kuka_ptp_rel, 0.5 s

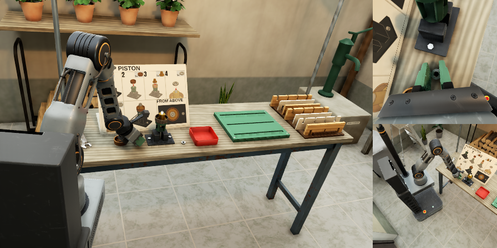R joints 16 33 127 -122 25 -28, 475 -190 28, 41 -50 -77, -77 -64 1, 21. Torso joints 467. Base. Camera -586 -261 778, 85 -10 -52, -4 -99 12

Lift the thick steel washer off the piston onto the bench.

PTP_REL {A1 0.00, A2 1.18, A3 -0.27, A4 -1.61, A5 0.52, A6 1.78}
GRIP(32.7)
